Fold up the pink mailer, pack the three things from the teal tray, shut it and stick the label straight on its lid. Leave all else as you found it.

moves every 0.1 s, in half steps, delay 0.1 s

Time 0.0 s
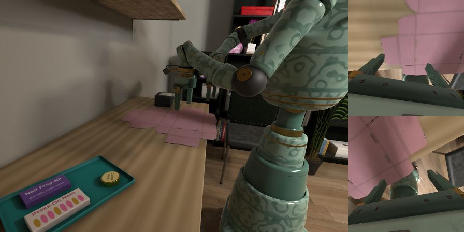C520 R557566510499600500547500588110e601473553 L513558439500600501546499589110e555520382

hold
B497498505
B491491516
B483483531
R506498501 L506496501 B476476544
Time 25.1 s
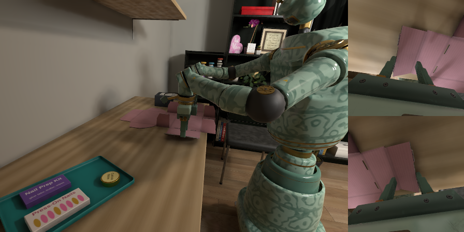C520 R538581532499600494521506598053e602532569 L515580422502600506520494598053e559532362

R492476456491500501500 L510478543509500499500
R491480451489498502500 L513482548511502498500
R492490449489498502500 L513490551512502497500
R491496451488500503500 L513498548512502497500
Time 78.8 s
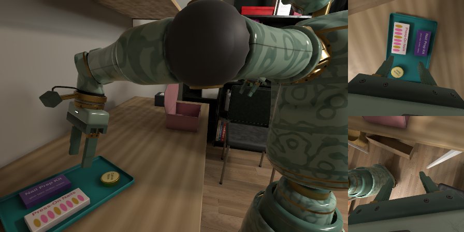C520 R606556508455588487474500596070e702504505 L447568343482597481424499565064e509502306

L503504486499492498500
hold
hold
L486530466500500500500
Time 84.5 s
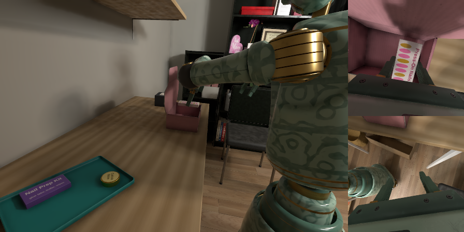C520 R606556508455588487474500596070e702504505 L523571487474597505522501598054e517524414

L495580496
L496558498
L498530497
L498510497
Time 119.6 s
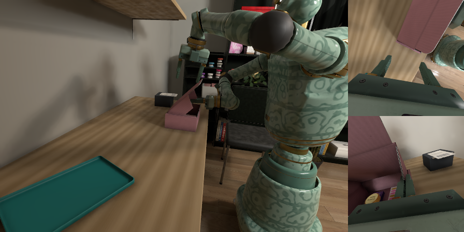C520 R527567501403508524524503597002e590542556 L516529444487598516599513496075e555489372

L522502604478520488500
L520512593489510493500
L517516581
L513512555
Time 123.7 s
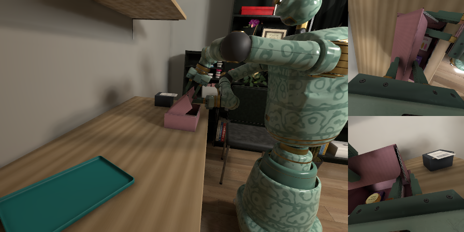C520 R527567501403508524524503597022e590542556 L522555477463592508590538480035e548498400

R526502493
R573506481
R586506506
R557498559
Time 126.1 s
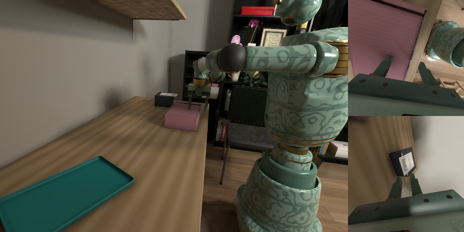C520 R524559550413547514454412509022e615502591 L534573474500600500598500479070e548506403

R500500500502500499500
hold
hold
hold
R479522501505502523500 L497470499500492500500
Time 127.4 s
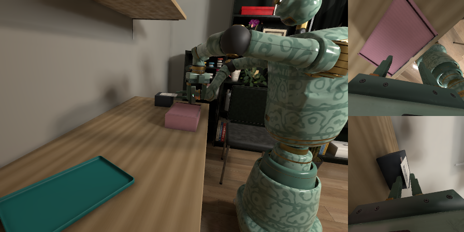C520 R507571552402509517491400501022e602521581 L530557475499600501593501536070e548493404

R502494499 L489470502500446500500
R504474500499500498500 L489472502502446499500
R504452500499500494500 L488472503501444502500
R506446499499500494500 L488470503501444502500
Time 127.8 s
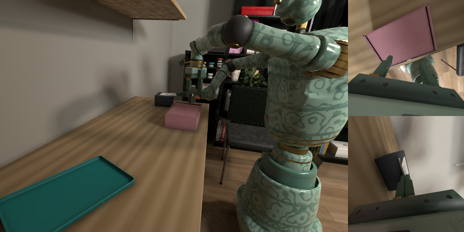C520 R507569552402509518491400502000e603520582 L528551475498600501570501571070e550486406

R504452500500498496500e510464513 L488470503501446502500
R502466499500498496500 L489474502501452502500
R502482499 L491476501501458502500
R502492499 L494484501500470500500
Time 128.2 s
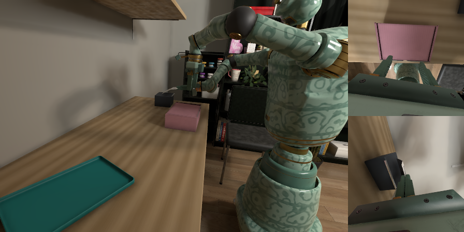C520 R508559552402514517486401502000e605512585 L525545476497600501536501593070e552479409

L496492500500484500500
L500496500500494500500
L502496499
hold
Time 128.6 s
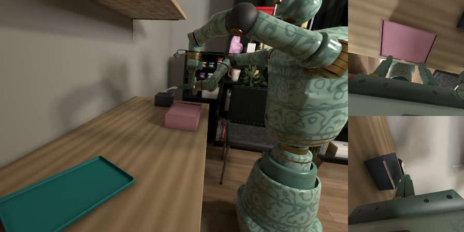C520 R508558552402514517486401502000e605512585 L524543476497600500521501598070e553477410

hold
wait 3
R501498497
hold
hold
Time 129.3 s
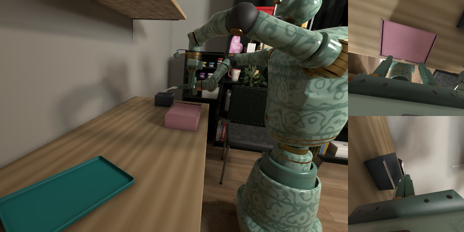C520 R508558552402514517486401502000e605512585 L524543476497600500522501598070e553477410

hold
R515496451500502500500
R526494402e463522471
R531494382500502500500e454530460
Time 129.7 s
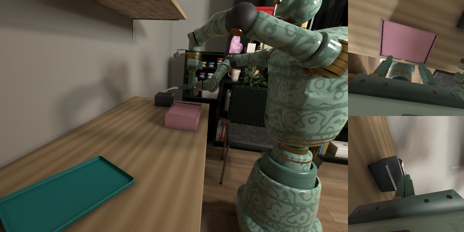C520 R510558545403514517486401503000e604513584 L524543476497600500522501598070e553477410

R530494385e452538452
R531496387500502500500e454546444
R531498387e455554434
R532498384501502502500e458560425
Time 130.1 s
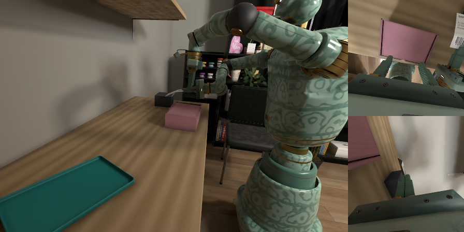C520 R516557519403515519486401503000e594521574 L524543476497600500522501598070e553477410

R532500384e463564417
R531502387500502500500e471564410
R531504390e479564405
R529502398e487556407
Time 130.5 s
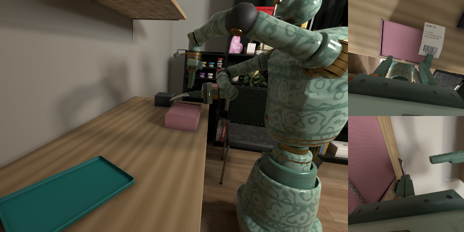C520 R523558494403515520486401503000e586535556 L524543476497600500522501598070e553477410

R525502412501502502500e494546417
R516502438
R510500466
R505500485
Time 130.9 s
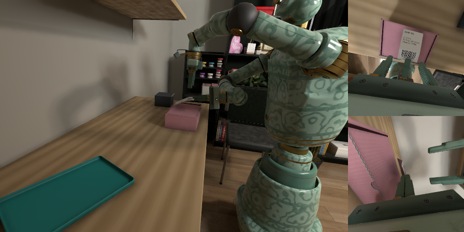C520 R527558477403514522486401502000e584545538 L524543476497600500522501598070e553477410

hold
hold
hold
hold
R502510496 L473528505502500503460
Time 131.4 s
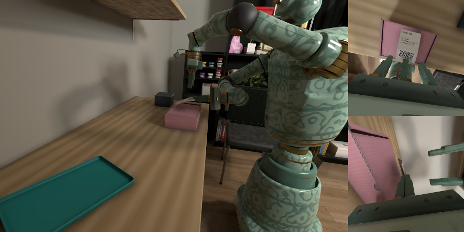C520 R528558476403514521486401502000e584546536 L524543476497600500522501598070e553477410

R503522493500502500500 L445558513501500506500
R501528494 L438572514501500506500
R503528498 L445574513502502508500
R506530499 L463582509
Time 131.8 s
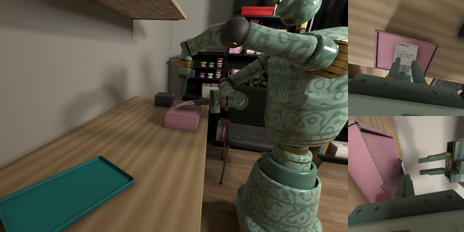C520 R528563475404514522486401503000e585548535 L513555479494600501522500598030e551486414

R506530499 L483586503
R503520498e501500497 L494562501e500532512
L500532500
L502514499
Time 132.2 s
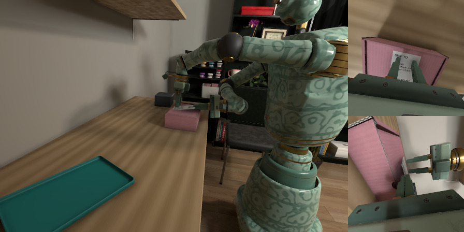C520 R529569475404514522486401503000e586549534 L509570480492600502522500597030e550497418

L502514499
hold
hold
R500494500 L500506500
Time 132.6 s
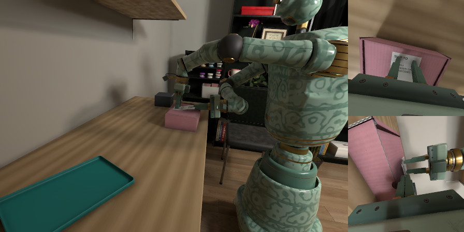C520 R529569475404514522486401503000e586549534 L509572480492600502522500597030e550498418

R500490500500500500512
R502488499
R508490498
R532496495
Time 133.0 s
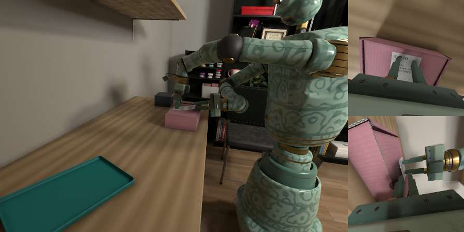C520 R529567475404514522486401503012e586549534 L509572480492600502522500597030e550498418

R558498488
R569498483
R568504484499500498500e533540485
R544530494496500486500
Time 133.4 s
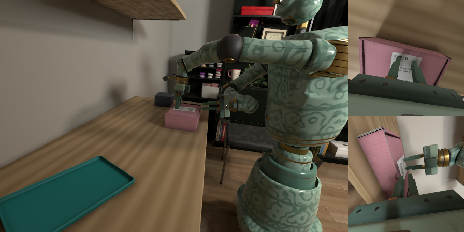C520 R542567472404515522486401503012e592556533 L509572480492600502522500597030e550498418

R517554501493500474500
R494548506493502474500
R480530505495500480500
R469514507498500489500
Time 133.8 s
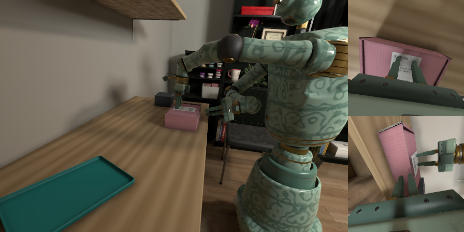C520 R544576472407531521470405507012e595560533 L509572480492600502522500597030e550498418

R468504508 L502504499
R480498505 L517506497
Re490490504 L535506492
R500498500 L545506489
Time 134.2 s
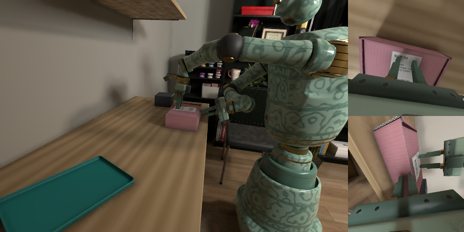C520 R539577474408534521467406507012e592557534 L511572479491600502522500598030e549498417

L548508490
L548506490
L548508490
L546508491
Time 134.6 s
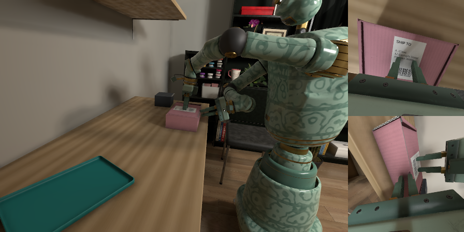C520 R539577474408534521467406508012e592556534 L520572477490600502522500598030e549494412

L548508490
L549508488
L546508491
L531506493
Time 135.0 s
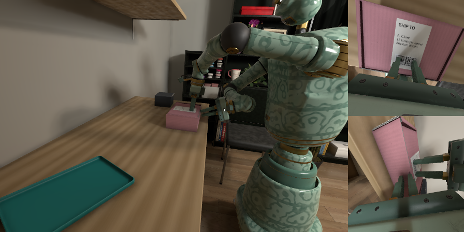C520 R539577474408534521467406508012e592556534 L529573475490599502522500598030e549491409

hold
L506506499
hold
R502498508 L503498498499500498540
R520484540501494506500 L501456494499500498540
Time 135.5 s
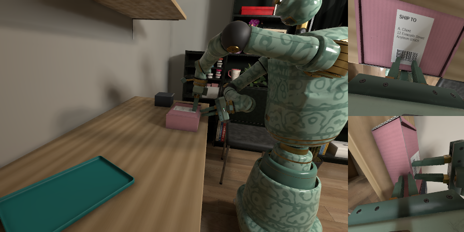C520 R539577474408534521467406508012e592556534 L531573475491600502522500597030e549490408

R540470576501490513500 L498406489499500498540
R542462599503486520500e517458616 L499382484499500498540
R533458604503484524540e514432623 L495382477501500497540
R524458607502486522540e522416620 L493394474
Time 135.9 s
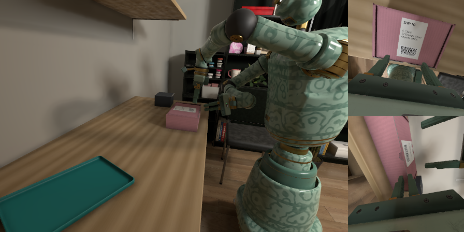C520 R545571488404525515475403504012e595552551 L531556472492600501522500597098e551480404

R519458608503488520540e531406612 L494408478499500498500
R512458600502488515500e539406598 L499436487
R508464586502490511500e543414582 L500464493
R505476558501494506500e537444552 L498484497
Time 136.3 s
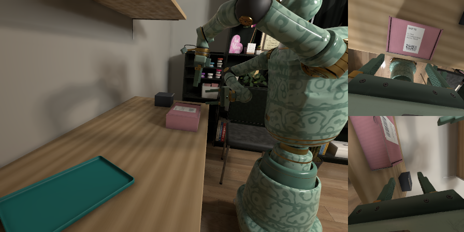C520 R549562511401511505489401501060e601532576 L530537468493600502522500597110e555470398

R503484531500498504500e528474530 L499494498
R501492513e518494515 L501498497
R501498506e512502509
Re508504505
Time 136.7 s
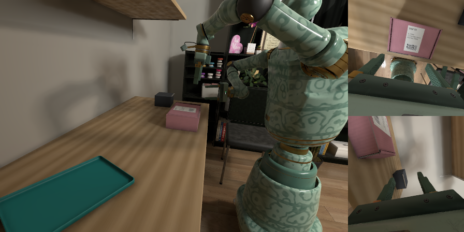C520 R550558519400507502493400500060e608524584 L530535467493600502522500597110e555469398

R500500500
hold
hold
hold
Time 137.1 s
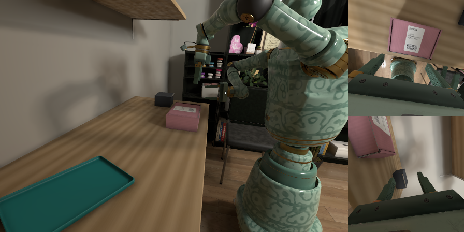C520 R550558520400507502493400500060e608525584 L530535467493600501522500597110e555469398

hold
hold
hold
hold
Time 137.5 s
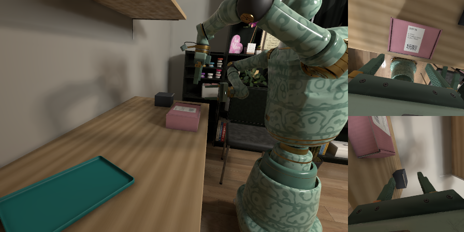C520 R550558520400507502493400500060e608525584 L530535467493600501522500597110e555469398

hold
hold
hold
hold
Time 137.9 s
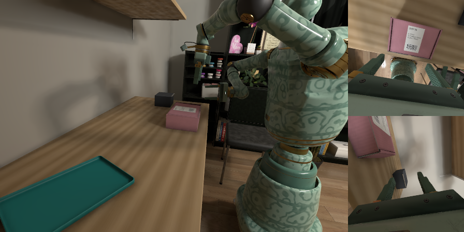C520 R550558520400507502493400500060e608525584 L530535467493600501522500597110e555469398

done
